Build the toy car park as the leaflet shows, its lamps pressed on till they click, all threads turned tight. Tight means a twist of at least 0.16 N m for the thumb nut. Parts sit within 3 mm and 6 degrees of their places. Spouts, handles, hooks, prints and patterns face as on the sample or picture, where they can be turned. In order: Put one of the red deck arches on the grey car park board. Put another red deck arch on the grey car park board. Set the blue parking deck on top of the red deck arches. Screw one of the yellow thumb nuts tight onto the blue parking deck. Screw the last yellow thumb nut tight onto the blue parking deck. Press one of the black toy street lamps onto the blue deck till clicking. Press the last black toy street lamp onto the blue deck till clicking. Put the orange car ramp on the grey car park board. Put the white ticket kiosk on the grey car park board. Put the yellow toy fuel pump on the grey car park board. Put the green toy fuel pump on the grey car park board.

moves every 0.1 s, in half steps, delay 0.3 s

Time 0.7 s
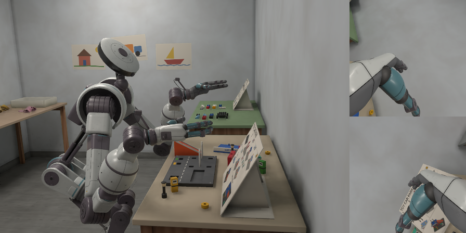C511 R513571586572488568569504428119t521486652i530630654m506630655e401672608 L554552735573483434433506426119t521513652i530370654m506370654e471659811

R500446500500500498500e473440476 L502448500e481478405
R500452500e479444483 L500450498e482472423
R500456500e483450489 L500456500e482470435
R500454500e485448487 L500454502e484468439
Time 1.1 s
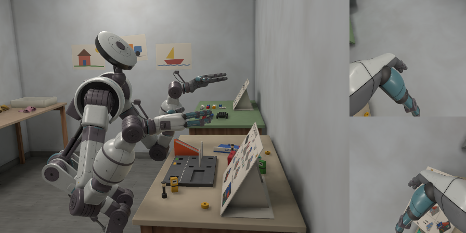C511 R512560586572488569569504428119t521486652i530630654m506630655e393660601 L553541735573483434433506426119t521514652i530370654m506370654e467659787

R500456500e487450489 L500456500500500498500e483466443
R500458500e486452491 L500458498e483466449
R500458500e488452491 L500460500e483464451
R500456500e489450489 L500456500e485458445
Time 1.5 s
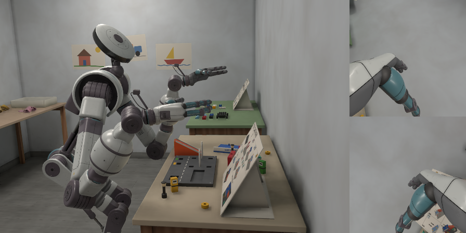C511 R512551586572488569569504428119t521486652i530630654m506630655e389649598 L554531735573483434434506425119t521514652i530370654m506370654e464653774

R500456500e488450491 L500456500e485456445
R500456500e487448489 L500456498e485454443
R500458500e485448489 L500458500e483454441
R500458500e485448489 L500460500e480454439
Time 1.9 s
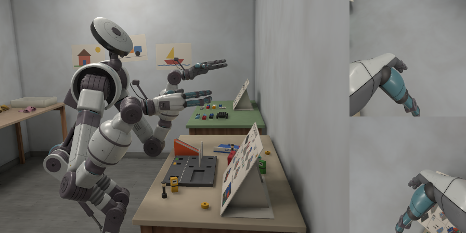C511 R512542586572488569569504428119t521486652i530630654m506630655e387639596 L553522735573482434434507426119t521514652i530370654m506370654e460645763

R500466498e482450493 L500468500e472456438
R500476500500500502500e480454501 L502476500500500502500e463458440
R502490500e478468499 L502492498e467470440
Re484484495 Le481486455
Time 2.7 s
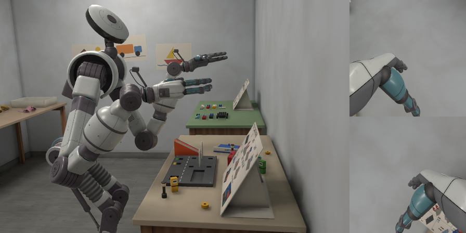C511 R513532586572488569569505428119t521486652i530630654m506630655e380621593 L554512735573483433433506426119t521514652i530370654m506370654e451630741

B499498499
B497494496
B493488493
B490481489
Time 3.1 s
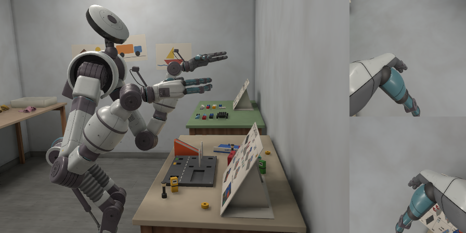C511 R512531586572488569569504428119t521486652i530630654m506630655e380621592 L554512735573483434433506426119t521514652i530370654m506370654e451630740

B486475485
B484471482
B482467480
B480465479
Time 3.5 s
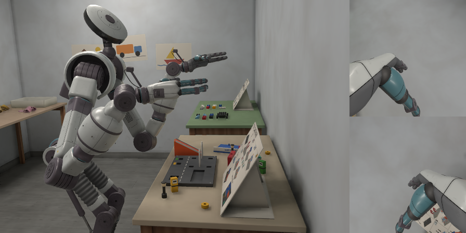C511 R507531578573488567568504427119t521486652i530630654m506630655e375621588 L552512726571483432432506427119t521514652i530370654m506370654e449630735

B479463478
B479463478
B480463478
B480465479
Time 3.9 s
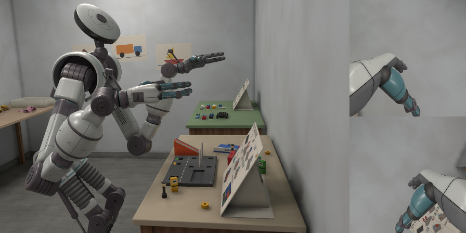C511 R491531556577488563563504423119t521486652i530630654m506630655e361621576 L544512702567483428428506431119t521514652i530370654m506370654e443630718

B482468481
B485473483
B488478486
L504502504 B491483489
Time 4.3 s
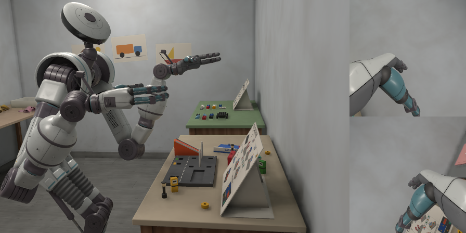C511 R472531535581488558559504419119t521486652i530630654m506630655e344621562 L534512677563483424424506436119t521514652i530370654m506370654e434630698

R504500504 B494489494
hold
hold
hold
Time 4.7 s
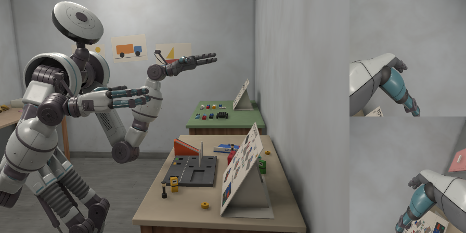C511 R460531523583488555555504417119t521486652i530630654m506630655e332621554 L527512662560483422421506439119t521514652i530370654m506370654e428630686

hold
hold
hold
R509508513498498502500t500503501i500497501m500497500 L506514502502504502500t500497501i500503501m500503500e513510545
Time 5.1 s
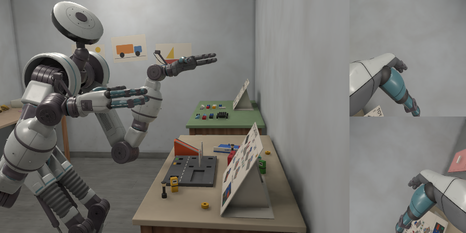C511 R460531523583488555555504417119t521486652i530630654m506630655e331621553 L528512663560483422421506439119t521514652i530370654m506370654e427630685

R520518527496494506500t500506501i500493501m500493500 L516532505506510504500t500494501i500507501m500507500e527520594
R534526544493490510500t500510501i500490501m500490500 L525550509510514507500t500490501i500510501m500510500e536524644
R541532552491490512500t500511501i500490500m500489500 L527558512512518509500t500489500i500510500m500511500e531518648
R547538559489488513500t500511500i500491500m500489500 L531570512515522511500t500490500i500509500m500511500e518512635
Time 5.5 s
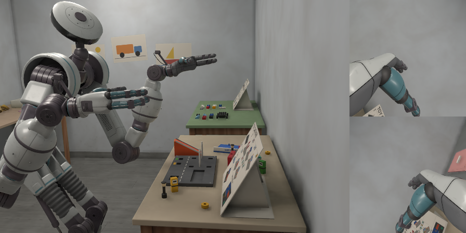C511 R461533524583489555556504417119t521488652i530628654m506629654e331621553 L528514662559484420420506440119t522512652i530372654m506371654e428630688

R552546567487486515500t500510500i500490500m500489500 L535582510517526511500t500490500i500510500m500511500e511506629
R556548575485484515500t500510500i500490500m500489500 L542592508519530511500t500489500i500510500m500511500e508500633
R559552580483484515500t500510500i500490500m500489500 L545598513521530511500t500489500i500510500m500511500e508492635
R561550580483482515500t500511500i500490500m500489500 L545596515522530509500t500489500i500510500m500511500
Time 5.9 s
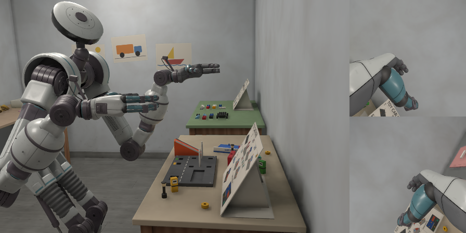C511 R470541537577501563563504423089t522503653i530613655m506613654e331619549 L534529663546497411411506454090t522497653i530387655m506387654e434634721

R561552580483482515500t500509500i500489500m500489500 L543596513522530509500t500489500i500511500m500511500
R562552578483484515500t500509500i500490500m500495500 L543596511524530507500t500490500i500511500m500511500
R562552578483484515500t500507500i500496500m500495500 L546594509524530505500t500491500i500511500m500511500
R562550578483484515500t500502500i500497500m500496500e554476463 L546594509524530505500t500492500i500506500m500505500
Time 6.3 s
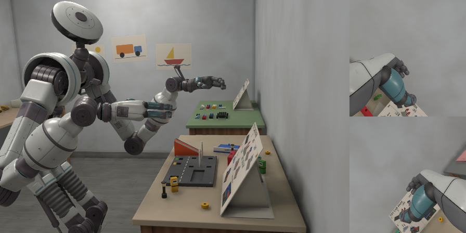C511 R481551552569515570571502429067t522514654i530601655m506601655e334616545 L541547665529511405404505471066t522486653i530399655m506399655e435633740

R561550580481484513500t500502500e562478468 L546596509524530503500t500498500i500504500m500504500
R561550580481484513500t500503499i500495499e568480470 L546596509524530503500t500497500
R561552580481484513500t500501500i500499500e574482474 L546596507524530501500t500499500i500503500
R562552578481484511500t500501500e581488483 L544596505524530499500t500492499i500506499m500503499
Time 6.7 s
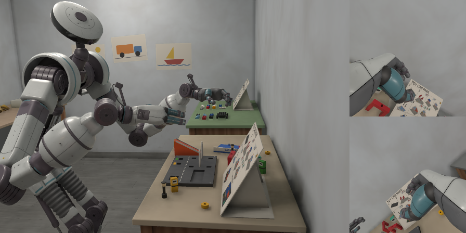C511 R493562568559530575578502438053t522521654i530594655m506594655e342610537 L549568666508528404400503492044t522475653i530410655m506410655e439626761

R563552580481484511500i500502500e587494491 L544596505524530497500t500498500i500500499m499500500
R562550578481484509500e590498501 L544594505524528497500i500498500m500499500
R558546575481484509500e590502509 L542588504522526497500
R550540565484486507500 L534576504518522497500
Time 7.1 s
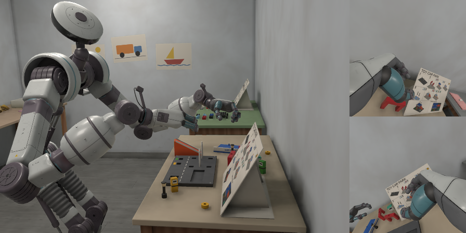C511 R506575587545546576586501448050t522523653i530593655m506593654e361607532 L559591667486545412401502517036t522470653i530415654m506413654e448616770

R537528548488490505500 L524554501514516497500
R522516529492494502500 L514532501510510497500
R509506513
hold
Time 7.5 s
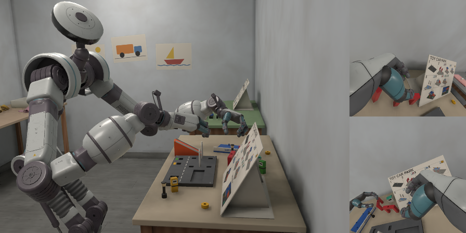C511 R516584599536556575590500457050t522523653i530593654m506593654e374607533 L565606669474555421405501532040t522471653i530412655m506412654e455612767

hold
hold
hold
hold
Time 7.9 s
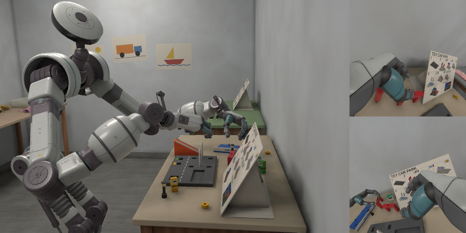C511 R517585602534558574591500458050t522523653i530593654m506593654e379608535 L566608669472558424406501535040t522471653i530412655m506412654e457610766

L502500500
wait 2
R502500502
hold
R500500500 L500502500
L500512500
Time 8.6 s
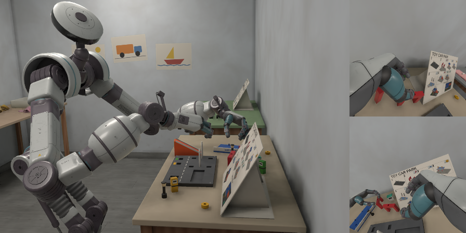C511 R517585602534558574591500458050t522523653i530593654m506593654e379608535 L566609669472558424406501535040t522471653i530412655m506412654e457610766

L500526498
L498540496
L498546494
L498548494
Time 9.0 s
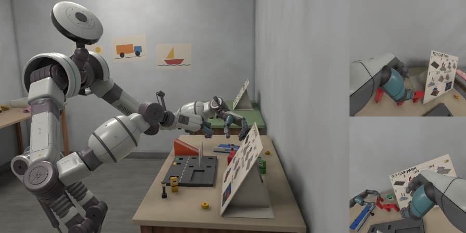C511 R517585602534558574591500458050t522523653i530593654m506593654e379608535 L566610669472558424406501535040t522471653i530412655m506412654e457610766

L498548494
L498546494
L497538490502498500500t500499500i500502500m500501500
L495530486t500495500i500505500m500505500
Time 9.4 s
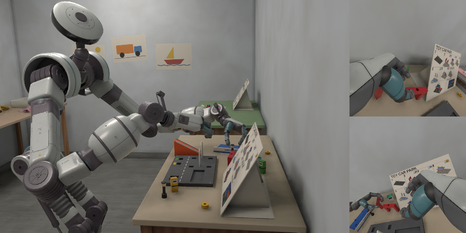C511 R517585602534558574591500458050t522523653i530593654m506593654e379608535 L566621668472558424406501535040t522471653i530412655m506412654e454614763

L495526484i500505500
L495524486t500496500i500506500m500505500
L495522488t500496500i500506500m500505500
L496514492t500496500i500506500m500505500
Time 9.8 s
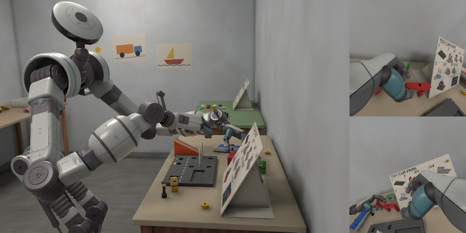C511 R517585602534558574591500458050t522523653i530593654m506593654e379608535 L565627665473559424406500534034t522469653i530415655m506414654e453616762

Li500506500m500505500
Lt499496500i500506500m500505500
Lt499496500i500506500m500505500
Lt499500500i500501500m500505500
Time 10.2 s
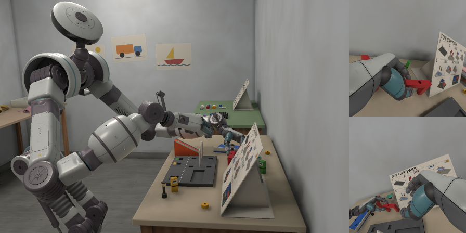C511 R517585602534558574591500458050t522523653i530593654m506593654e379608535 L564630663473559424406500534022t522464653i530423655m506421654e452617760

Lt500499500i500503499m500501500
Lt501491498i500507498m500501499
Lt502482495i500511496m500503498
L500498500t502476492i500515495m500506497
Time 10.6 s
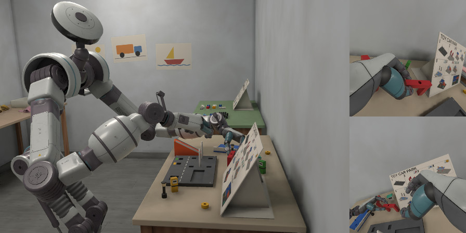C511 R517585602534558574591500458050t522523653i530593654m506593654e379608535 L564630663473559424406500534018t521464654i530425655m506425655e452617760

L496484502500498500500t502478493
L492468506500494500500t502478493m500507497
L481458513500482500500
L469454518500472500500
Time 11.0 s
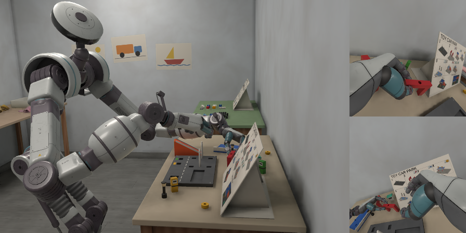C511 R517585602534558574591500458050t522523653i530593654m506593654e379608535 L564630663473559424406500534015t521461653i530427655m506425654e452617760

L459456522498464500500
L457460522498462500500
L457468522500462500500
L457470520500462500500
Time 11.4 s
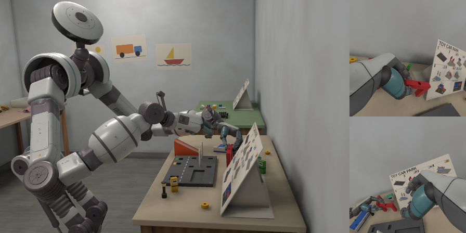C511 R517585602534558574591500458050t522523653i530593654m506593654e379608535 L559621666487559420401500516015t521461653i531427655m506425654e443620768

L457472520500460500500
L457472520500460500500
L457472520500462500500
L457474518500462502500
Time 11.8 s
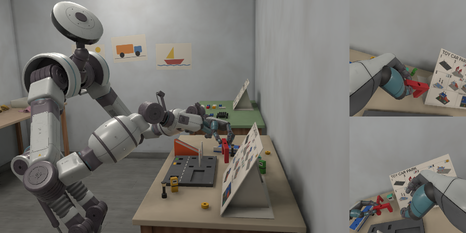C511 R517585602534558574591500458050t522523653i530593654m506593654e379608535 L552615670507559419400501492015t521461653i531427655m505425654e433626771

L457474518500460502500
L459474516500460500500
L459474516502460500500t504478493i499515494
L459474516502462502500
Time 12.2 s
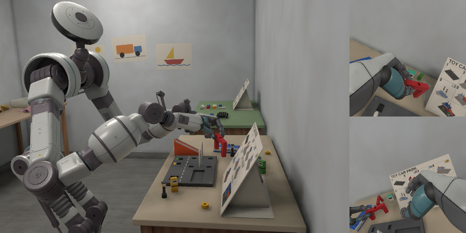C511 R517585602534558574591500458050t522523653i530593654m506593654e379608535 L543608676532558425408501461015t521461653i531427655m505425654e418637760

L459474516502460502500e477516451
L459474516500460500500e488508469
L459472516500460500500e505500486
L459474514502462502500e513500481
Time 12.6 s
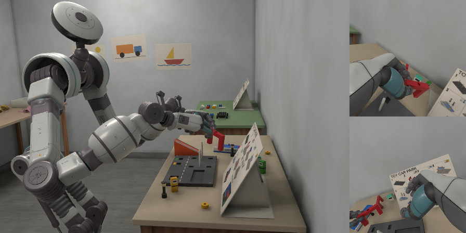C511 R517585602534558574591500458050t522523653i530593654m506593654e379608535 L537602679549558435420501440015t521461653i531427655m505425654e411642749

L461472512502462502500e521496477
L463476512502462502500e527496476
L463480512502460502500e524498467
L463488512502462502500e511502453
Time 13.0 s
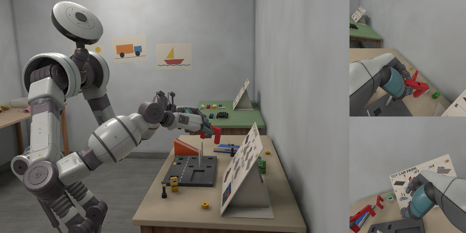C511 R517585602534558574591500458050t522523653i530593654m506593654e379608535 L528596684567557453442501418015t521461653i531427655m505425654e410643743

L465504510502464502500e493506450
L467524510502466502500e480508457
L473552508500470502500e463512474
L480574507500476502500e450512491
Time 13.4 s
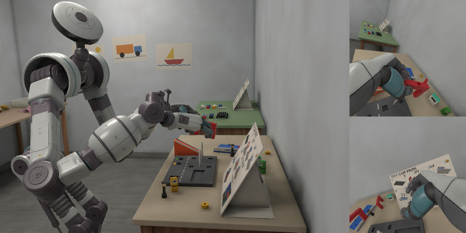C511 R518585602534558574591500458050t522523653i530593654m506593654e379608535 L521592688577557470463501407015t521461653i531427655m505425654e413643738

L488584503502486502500e448512505
L492580502502492502500e451508513
L496568500e461506516
L498550498e473504514
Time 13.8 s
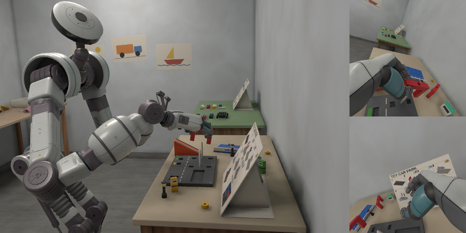C511 R517585602534558574591500458050t522523653i530593654m506593654e379608535 L516605691581557486483500402015t521461653i531427655m505425654e403645734

L500530498
L500512500
hold
Lt505478493
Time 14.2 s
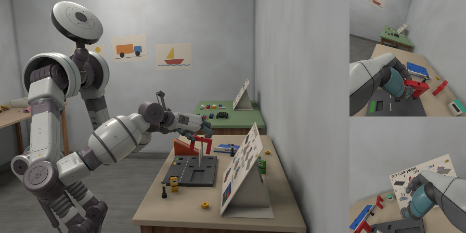C511 R517585602534558574591500458050t522523653i530593654m506593654e379608535 L516615691581558487484501401015t521461653i531427655m505425654e397646736

L500500500
L500492500500500500500
L500482500498500498500
L500488502498498494500
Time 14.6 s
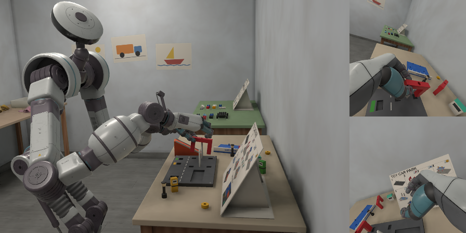C511 R517585602534558574591500458050t522523653i530593654m506593654e379608535 L516616691581558487484501401015t521461653i531427655m506425654e397646736

L498500502497498490500
L498510502497498488500
L498510502497498488500
L498510502497498490500
